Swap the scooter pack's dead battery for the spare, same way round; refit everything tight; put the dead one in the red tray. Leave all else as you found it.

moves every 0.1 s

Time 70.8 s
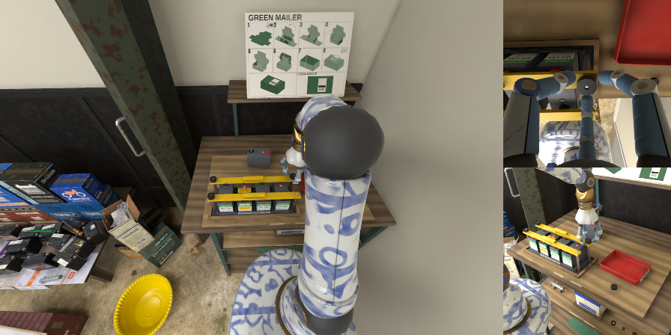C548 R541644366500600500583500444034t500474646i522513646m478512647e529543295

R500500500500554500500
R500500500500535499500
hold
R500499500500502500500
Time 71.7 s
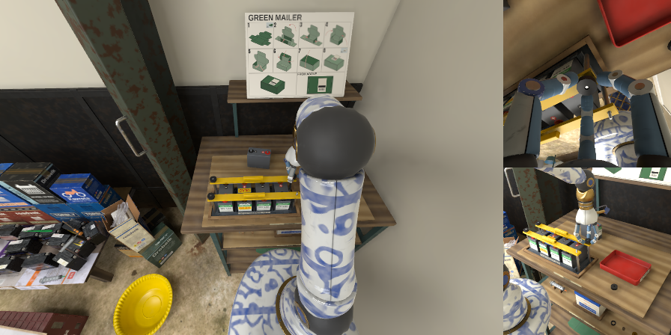C548 R541644366500600500553500415029t500478646i519512646m480511647e527544295

R500500500500492500500t500501500i499499500m501499500
R501500500500472500500t500505498i493496497m507496497
R501500500500451500500t500509496i489493494m512493494
R501499500500441501500t500510496i488492494m514494493
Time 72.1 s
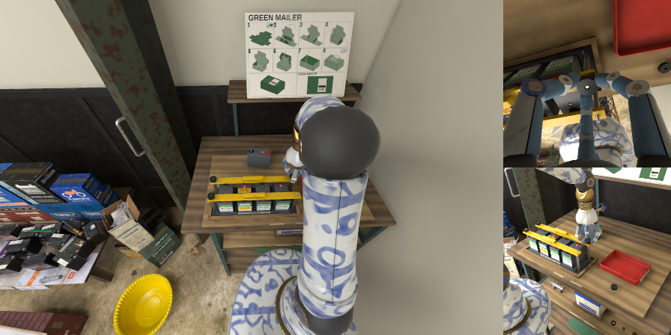C548 R541644366500600500582500442022t500481646i516510646m482509646e529543295

R501499500500439501500t500511495i488491493m516494492
R501499500500438501500t500512494i486490492m517493491
R500499500500438501500m518493491
R500499500500438500500
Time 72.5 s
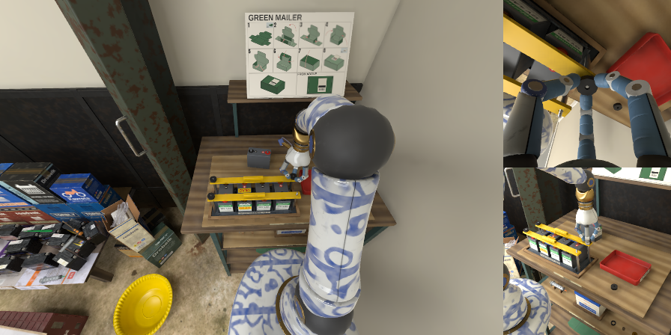C548 R541644366500600500596500527021t500482646i516510646m483508646e533543294

R500499500500438500500
R500499500500438501500
R500499501500438501500
R500499500500438501500
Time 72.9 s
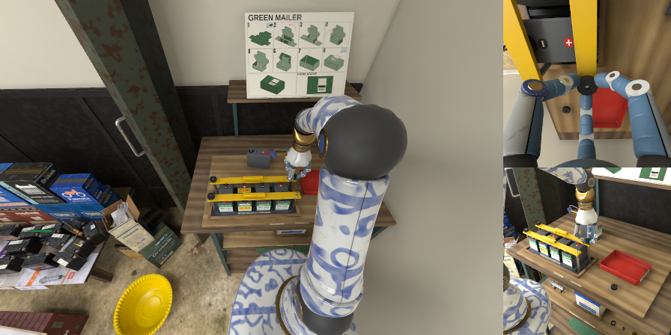C548 R541644366500600500539500592021t500482646i516509646m484508646e536543294

R500499500500438500500
R500499500500438500500
R500499500500438500500
R500499500499438500500i485490491m517494491
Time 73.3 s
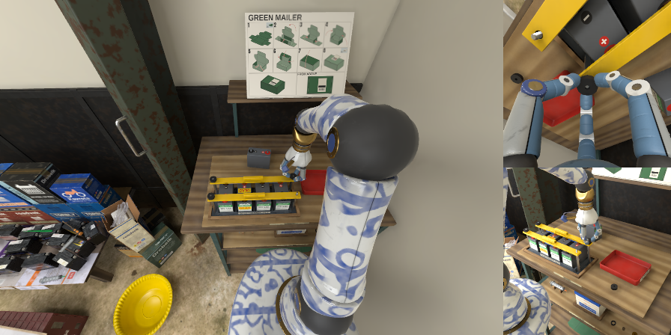C548 R541644366500600501453499588021t500482646i516510646m484508646e538542294

R500499500499438500500
R500498500500438501500
R500498499500438501500
R500498499500438500500
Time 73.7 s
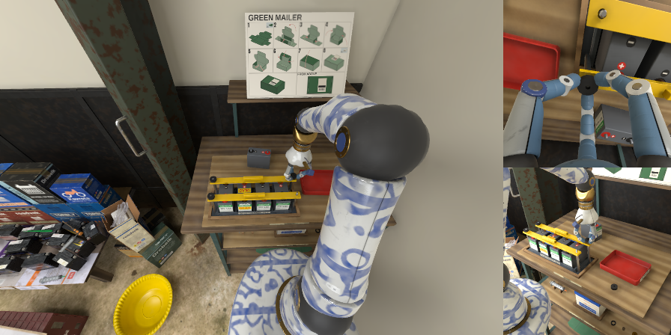C548 R541643366500600500404500529021t500482646i517509646m485509645e541542294

R499498500500442500500
R500495499500463500500i483491491m515493493
R500493499500486500500
R500490500
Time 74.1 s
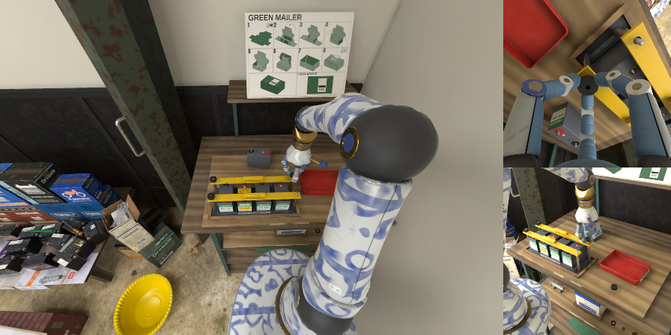C548 R541642366500600500407500463021t500482645i517509646m484509646e543542293

R500488500
R500490500t500509496i485493493m513494494
R500494500t500507497i488494494m510496495
R500497500
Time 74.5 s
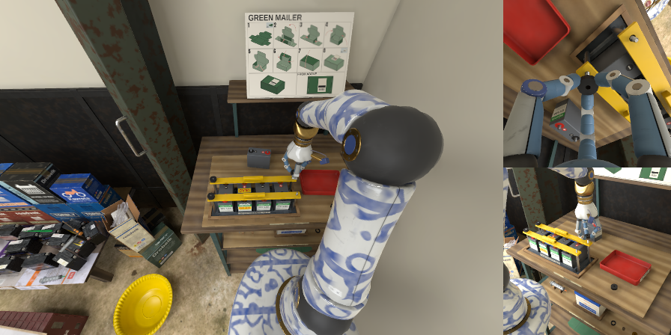C548 R541638366500600500407500463021t500482645i517509646m485509646e542542291

Ri487494494
hold
hold
R511496496500506500500
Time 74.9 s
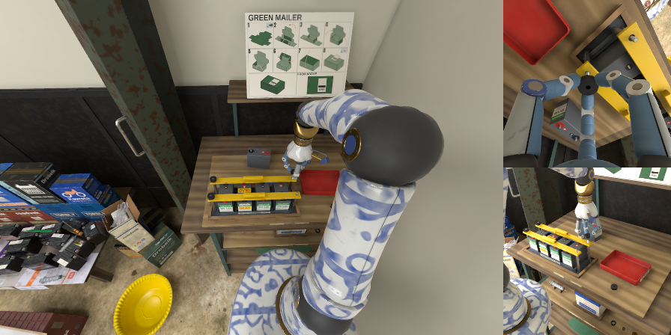C548 R541637366500600500407500463021t500482645i517510646m484510646e542542291

R524493492500514500500
R539498486500532500500
R549508483500549500500
R552519482500558500500t500508497i486494493m511495495
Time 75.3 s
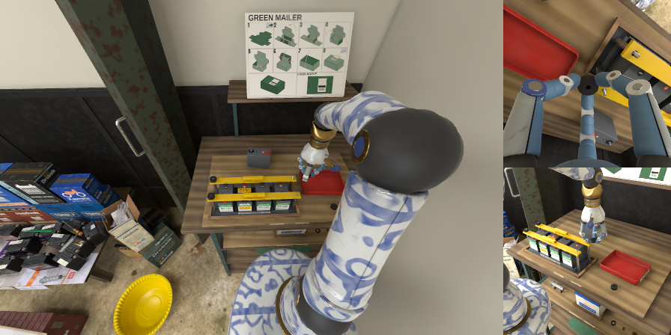C548 R556637361500600501400500506021t500482645i517510646m484510646e545540288

R551526482499560499500t500509496i484493492m513494494
R549529482499560499500t500511495i483492490m515493492
R549529482500559499500i482491490m516492492
R550530481500560499500
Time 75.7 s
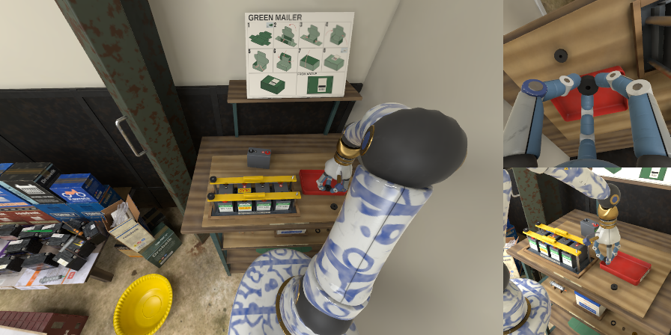C548 R577649354500600500440500580021t500482646i517510646m484509646e549542292

R550529482500560499500m516493492
R549530483500560499500
R547530483500557499500
R538531487500545499500
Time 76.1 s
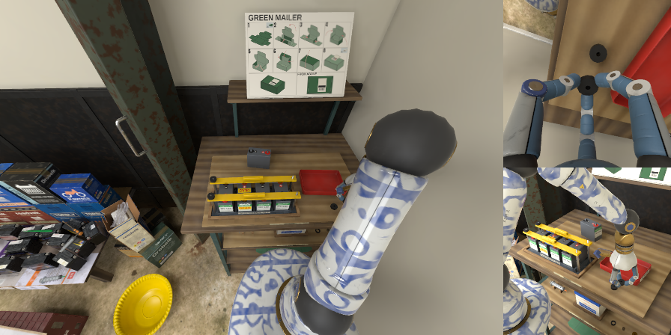C548 R598662347500600500522500598021t500482646i517510646m484509646e556548300

R526531491500529499500e513517522
R513524495500514499500
R504513498
R500505499t500509496i485493493m514495494
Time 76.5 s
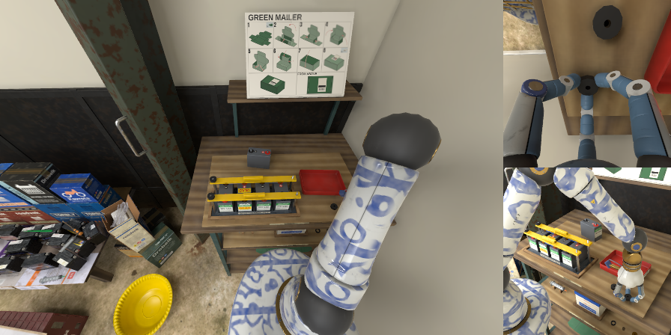C548 R605672344500600500548500588021t500482646i517510646m484509646e561553307

Rt500507497i488494494m511497495
hold
Ri487494494m511496495
Rt500505498i490495496m508497497
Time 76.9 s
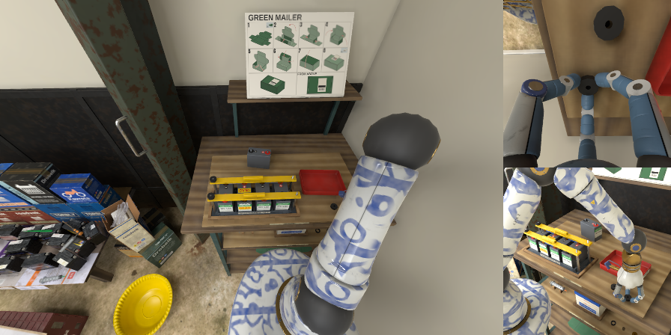C548 R605672345500600500547500588021t500482646i517510646m484510646e561553307

Rt500502499i496498499m503499499
Rt500499500i501500500m499500500
Rt500499500i501500500m499500500
Rt500498500i501501500m499501500
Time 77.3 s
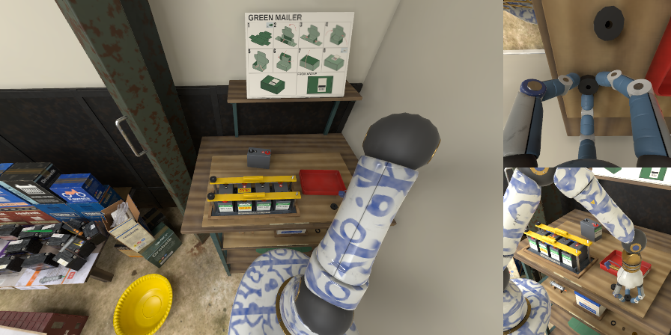C548 R605672345500600500547500588025t500481646i519511647m483510646e561553307

Rt500498500i501501500m498501500
Rt500496500i503502499m497502500
hold
Rt500497500i502501500m497501500
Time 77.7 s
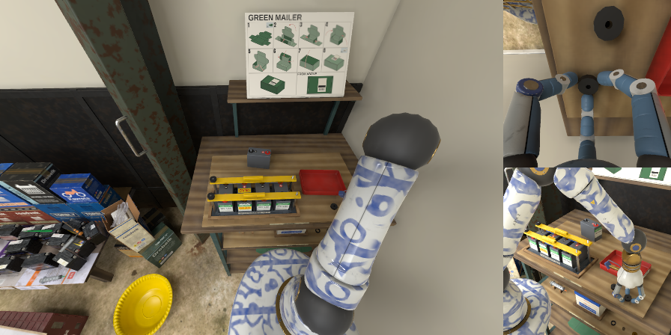C548 R605672345500600500547500588031t500477646i521512646m480512646e561553307

hold
Rt500498501
R500499500m499501500
R500497500
R499490501
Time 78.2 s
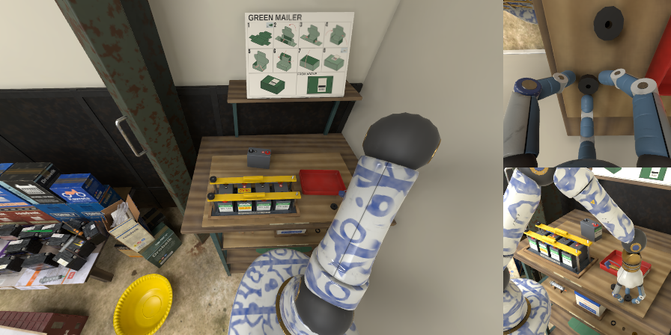C548 R605672345500600500547500588035t500474647i522513646m478513646e560553307

R496482501500501500500
R484472502500504500500
R469464504500509500500
R455462506500516500500
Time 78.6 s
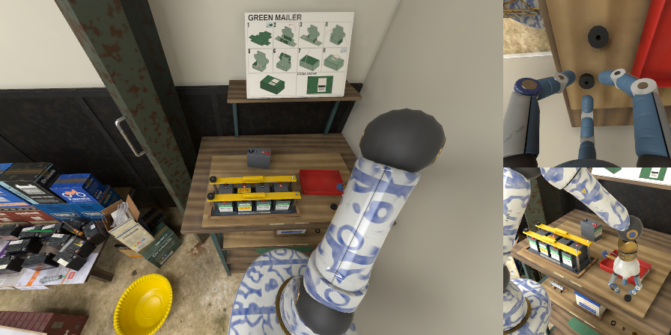C548 R601663345500600500551500586035t500474647i522513646m478513646e553547300

R446465507500521500500
R442467508499524501500
R441467508499525501500
R441467508499525500500
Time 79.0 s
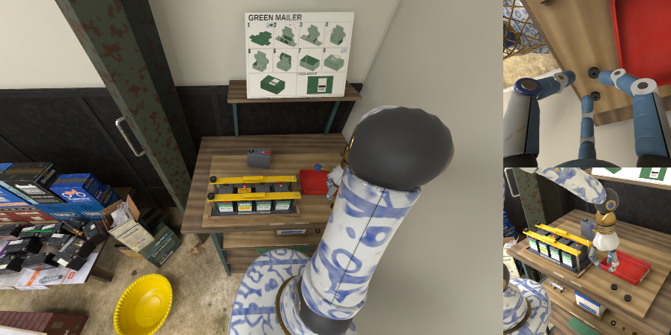C548 R575647348500600500577500563035t500474647i522513646m478513646e542540288

R440468508500525500500
R438474509500525500500
R436483509500524501500
R434491510500524501500
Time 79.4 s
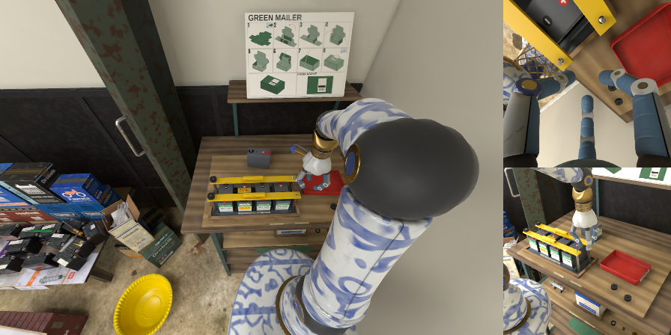C548 R549636351501600500595499532035t500474647i522513646m478513646e537538279

R433497510500525501500
R432499510500525500500
R432500509500525500500
R432500509500525501500
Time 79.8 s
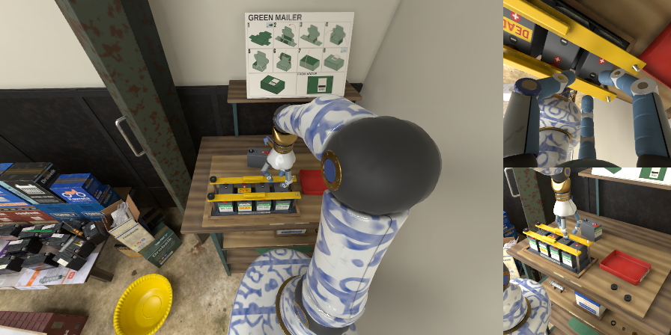C548 R521635354501600500600499497035t500474647i522513646m478513646e531539281

R433500510501525501500
R433500510501525501500
R432499510500525501500
R432499510500525500500
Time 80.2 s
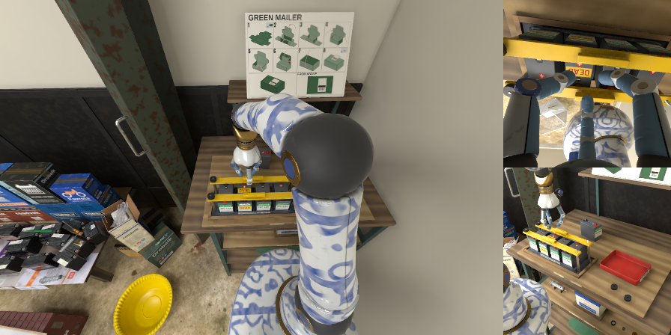C548 R492634358500600500592500462035t500474647i522513646m478513646e521542288

R434500510501523500500
R439501508501517501500
R448503507501511501500
R465506505500506501500
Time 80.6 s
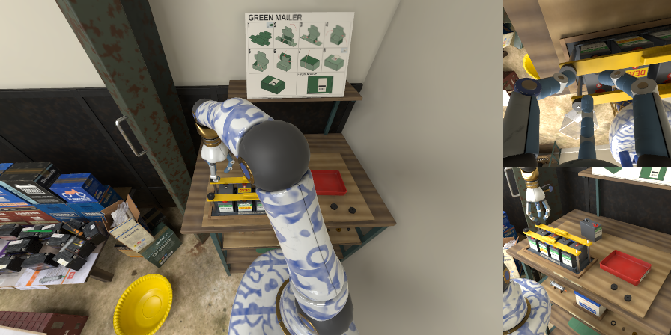C548 R469635360501600500580499441035t500474647i522513646m478513646e507549294

R482509503
hold
R500502501
hold
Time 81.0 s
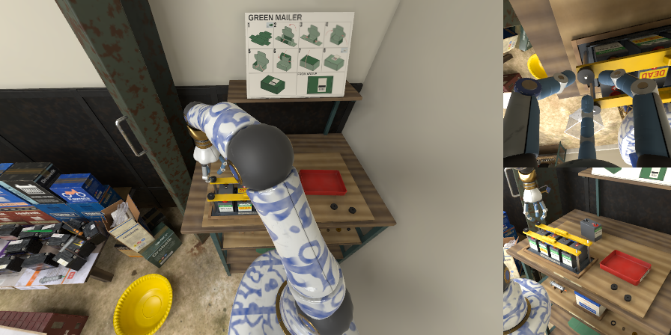C548 R461637361500600500578500438035t500474647i522513646m478513646e504551296

hold
R499507500
R498514499
R498516499
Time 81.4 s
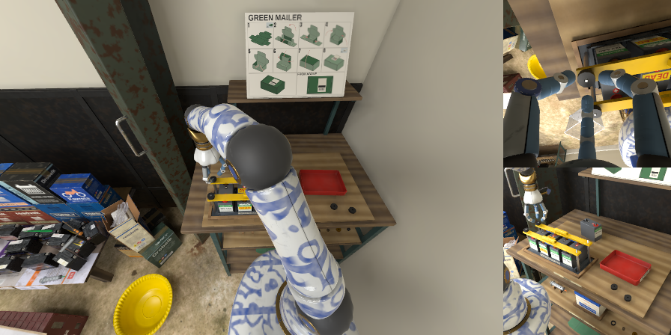C548 R461640361500600500578500438035t500474647i522513646m478513646e504552297

R499512500
R500508500501500500500
R501505500
hold
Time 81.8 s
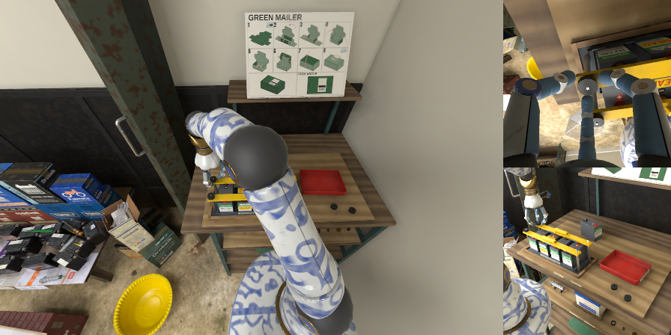C548 R461644361500600500578500438035t500474647i522513646m478513646e503553297

hold
hold
R500499500500499500500t500506500i496498500m504497500
R500499500500498500500
R500500500500497500500t500506500i496498500m504497500
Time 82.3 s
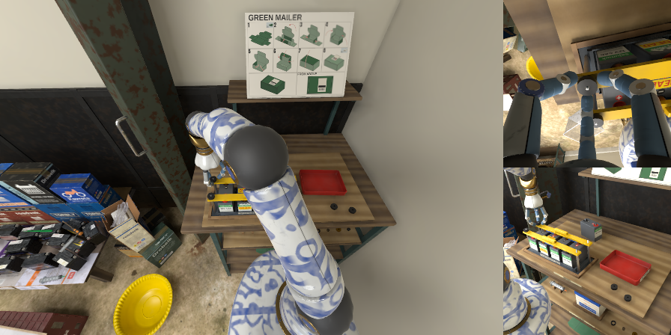C548 R461644361500600500579500439028t500479647i520511646m480511647e503553297

R500500500500492500500t500504500i496498500m504497500
R500500500500472500500t500503499i498499499m503498499
R500500500499452500500t500506497i494496497m508496496
R501500500499441500500t500508496i491494495m512495494
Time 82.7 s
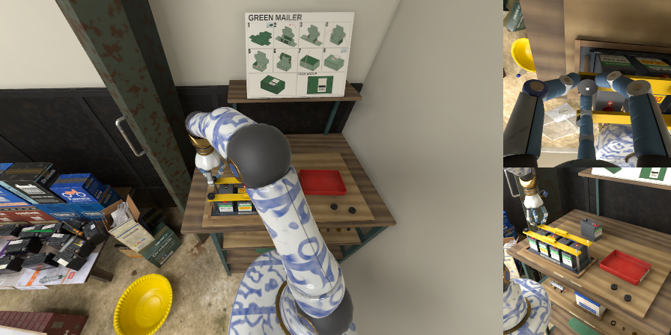C548 R461644361500600500596500473023t500481647i517511646m482509647e504553299

R501500500500438501500t500509496i490493495m513495494
R501499500500438501500t500510495i489492494m515495493
R500499501500439500500t500511495i487491493m516495492
R500499501499438500500t500513494i485491492m517494491
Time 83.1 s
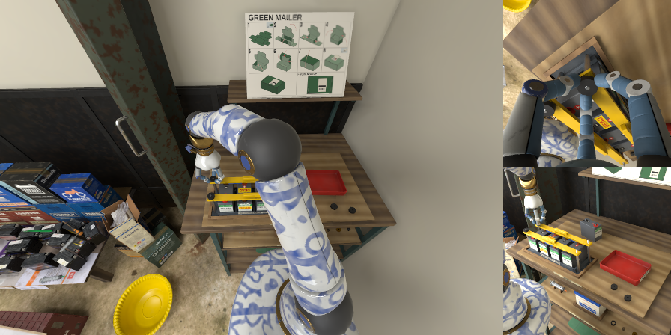C548 R461644361500600500588500548021t500482646i516510645m483508646e508552301

R500499501499438500500t500512494
R500499501500439501500
R500499501500439501500i486491492
R500499501499438500500
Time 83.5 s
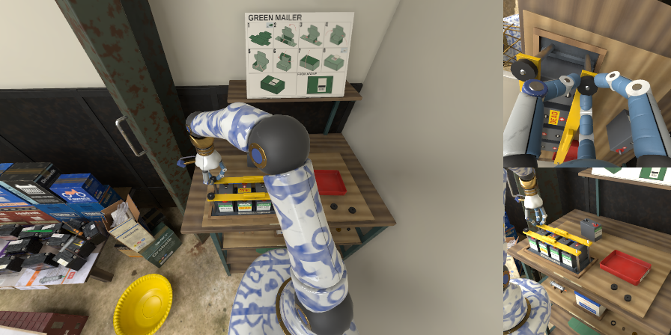C548 R461644361500600500507500600021t500482646i516510645m483508646e512553304

R500499501499438500500
R499499501500439501500m517495492
R499499501500439501500
R499499501500438500500
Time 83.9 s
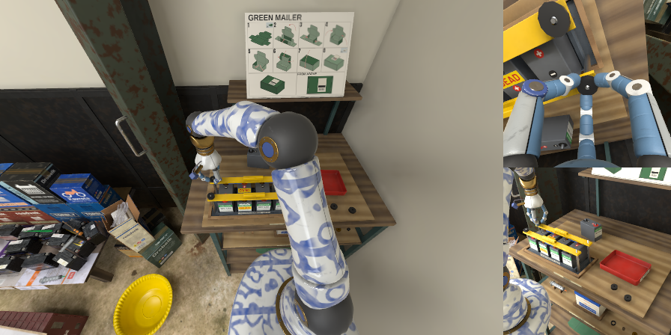C548 R461644361500600500427500568021t500482646i516509645m483508645e516553308

R499499501500438500500
R499499500499439500500
R499499500499439500500
R499499500499439500500
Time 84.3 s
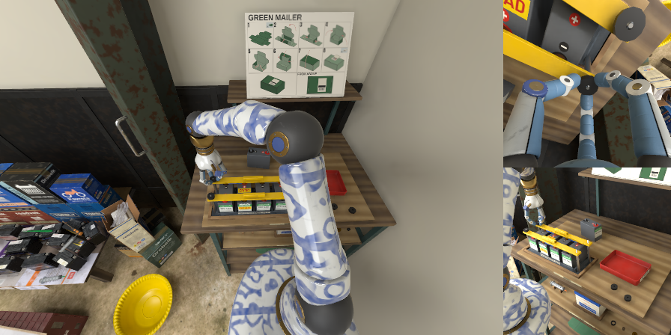C548 R461644361500600500401500485021t500482646i517509645m484509645e520555311

R499499500500439501500
R499499500500438501500
R499499499500438500500
R499499499500438500500e512509513
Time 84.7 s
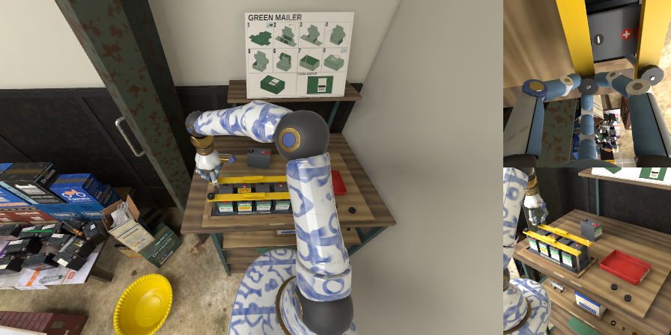C548 R461644361500600500449500414021t500482646i517509646m484509645e524557315

R500499500499438500500
R500499500499439500500i484491491m515495492
R500499500500443500500
R500499500500463500500
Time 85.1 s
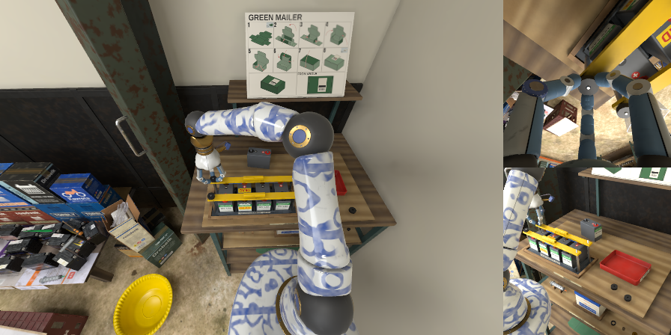C548 R461644361500600500533500406021t500483646i517509646m484510645e529561321

hold
R501499500500498500500t500509496i486492493m514496494
Rt500507497i488494494m511497495
Rt500505498i491495496m508498497
R500500500500501500500t500502499i497498499m503499499
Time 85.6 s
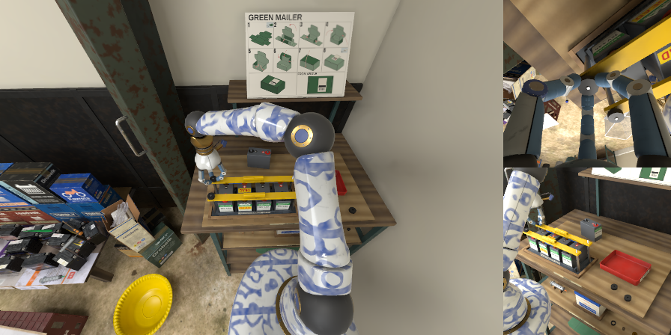C548 R461644361500600500545500411022t500482646i517510646m484510646e529562321

R500500500500506500500t500500499i501500500m500500499
R501500500500526500500t500499500i501500500m499500500
R501500500500548500500t500499500i501501500m499501500
R500500499500559500500t500498500i502502500m498501500
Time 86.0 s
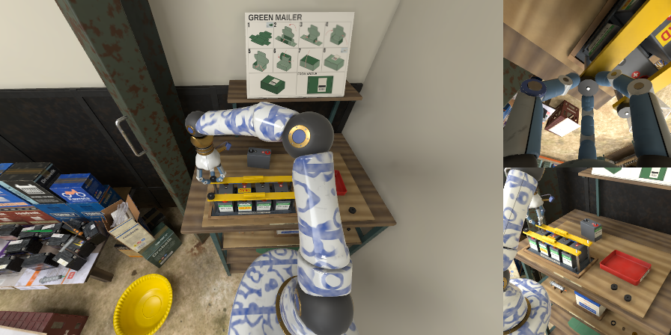C548 R461644361500600500521500402025t500481646i519510646m482511646e527560319

R500499499501562500500t500497500i503502500m497501500
R500499500501562500500m498501500
R500499500501562500500t500497500i501501500m498501500
R500500500500562500500t500497500
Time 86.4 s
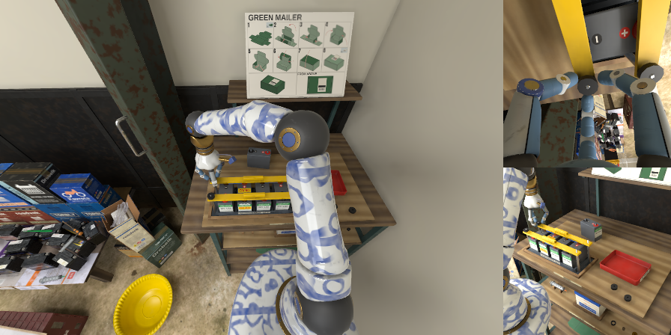C548 R461644361500600500429500430031t500477646i522512646m480512646e523556314

R500500500500562500500m498500500
R500499500500562500500m499500501
R500499500500562500500m499500501
R500500500500562500500t500499500
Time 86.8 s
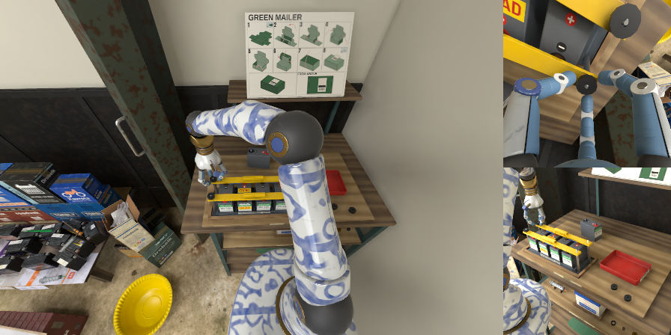C548 R461644361500600500401500512034t500475646i522512646m478513647e518554310

R501500500500561499500
R500500500500561499500i501501501
R500499500501562500500
R500500500501562500500
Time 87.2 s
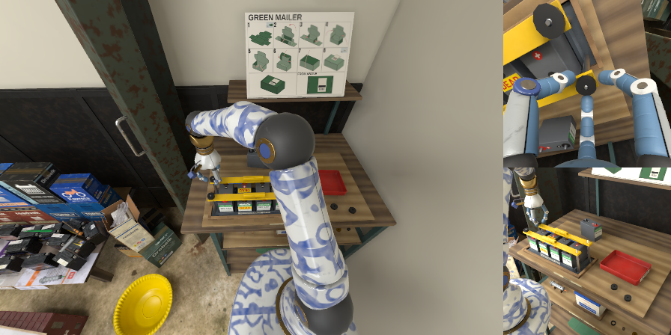C548 R461644361500600500447500585035t500474646i522513647m478513647e514553306

R500500499500562500500
R500500500500562500500
R500499500500562499500e493499494
R501500498500562499500
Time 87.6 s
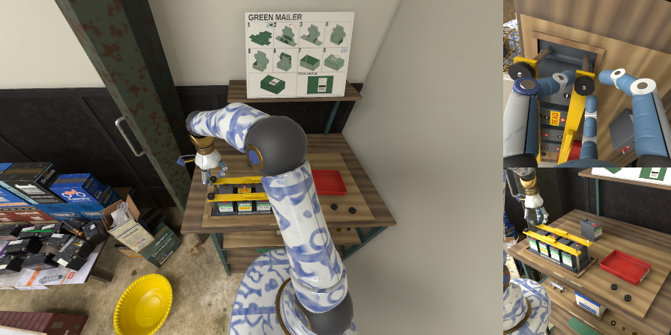C548 R461644361499600500523500597036t500474646i523513647m480519647e510553303

R501500497500562499500m496492500
R500500499501562500500m497496500
R500500500501562500500m499499500
R501500500500562500500
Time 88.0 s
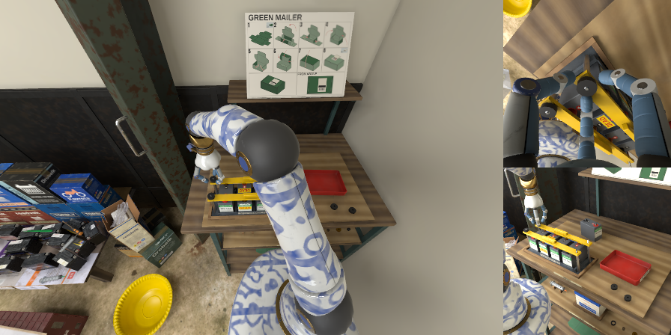C548 R461644361500600500595500532035t500474646i523513647m478512647e507552300

R500500500500561500500m500501500
R500500500500562499500
R500499500501557499500
R500499500501537499500
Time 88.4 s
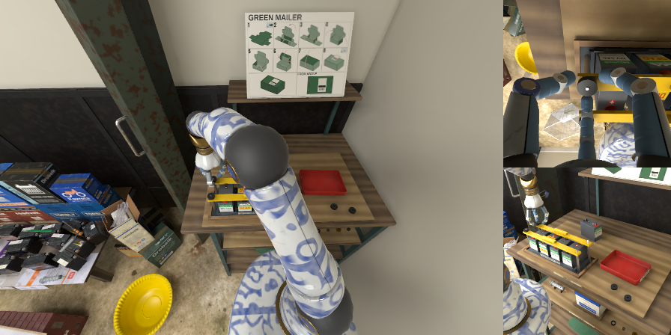C548 R461644361500600500586500448036t500474646i525511647m478513647e503553297

R500500499500515500500i497502499
Ri496503499
hold
Ri495504499
Rt500502500i493503499m503499500
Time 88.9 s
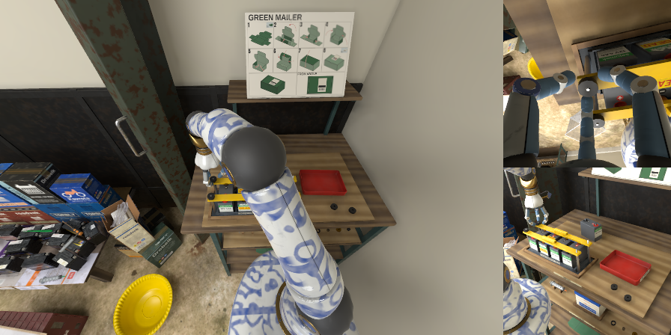C548 R461644361500600500578500437036t500474646i526509647m478513647e502553297

R501500497500498500500t500504501i492501500m504498500
R501500496500497500500m504497500
R501499496499496500500t500504500i492501499m504497500
R500500497499492500500m502499500
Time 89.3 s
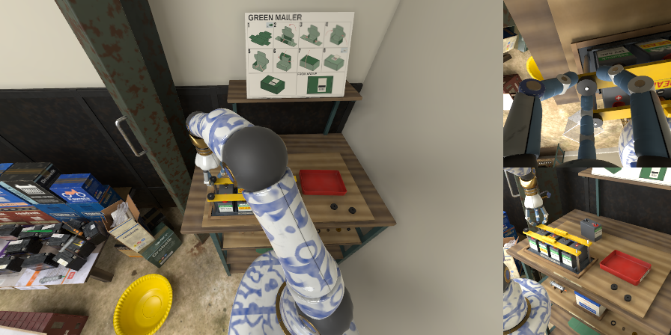C548 R461644361500600500580501440030t500478647i526507648m482510647e502552296

R500500498499472500500t500505498i488501496m506497497
R500500498500451500500t500509496i482496493m512494494
R500500499500440500500t500514494i478492490m517491491
R501499500500437500500t500513494
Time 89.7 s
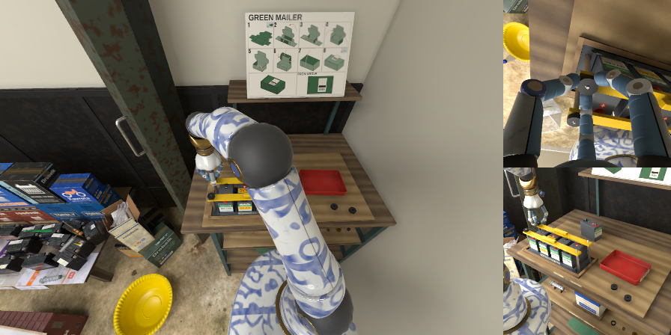C548 R461644361500600501600500494021t500482646i518508646m484508646e505552298

R501499500499438500500
R501499500499438500500t500511495i484491492m516494492
R500499500499438500500
R500499500499438501500
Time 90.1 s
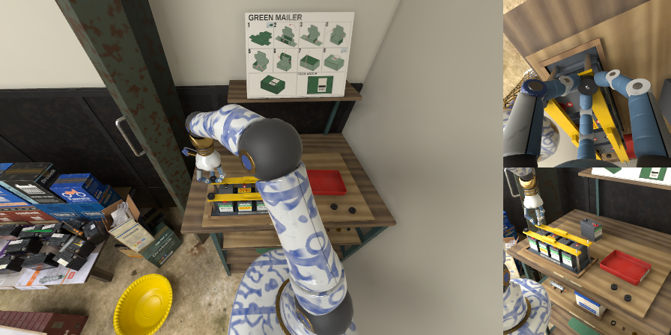C548 R461644361500600500567500574021t500482645i518508646m484508646e509552301

R500499500499439501500
R500499500500438501500
R500499500500438500500i484490492
R500499500499439500500
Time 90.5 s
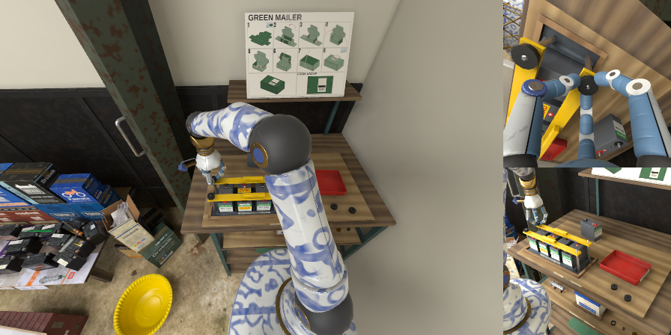C548 R461644361500600500484500599021t500482645i518509646m484508646e513552304

R500499500499438500500
R499499500499438500500i485489491m517494491e512503510
R499499499500439500500
R499499499499439501500
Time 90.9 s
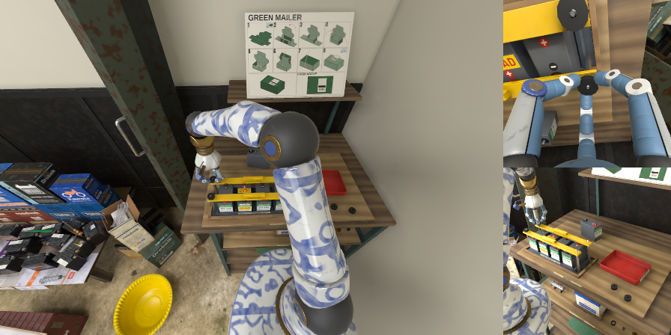C548 R461644361500600500414500550021t500482646i518508646m484508646e517554308

R500499499499438500500
R500499499499438500500
R500499499499438500500
R500499498499439500500
